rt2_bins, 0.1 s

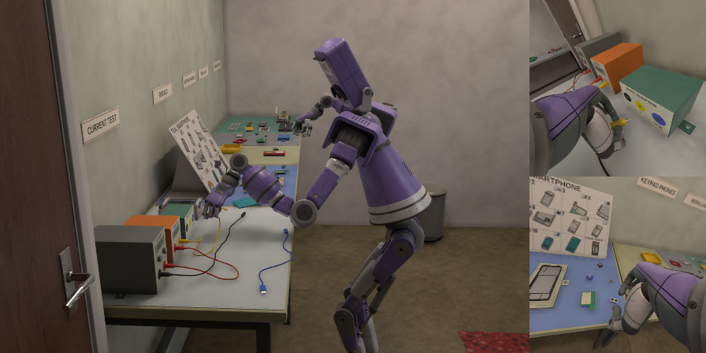R 431 -389 1101, 5 29 -95, 98 -18 0, 12, tips 17 28 107, 17 66 108, 6 43 74, -10 40 66. L 490 483 991, 30 -2 -95, -6 -100 1, 2, tips 18 -34 106, 19 -57 108, 7 -45 65, -10 -42 57. Base. Camera -331 1984 1667, 36 -89 -29, -93 -37 -2

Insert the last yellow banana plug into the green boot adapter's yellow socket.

0 128 128 128 128 128 128 225 128 128 128 128 128 128 128 128 128 128 128 128 130 130 124 128 128 142 253 128 128 128 128 128 128 128 128 128 128 128 128 128 128 128
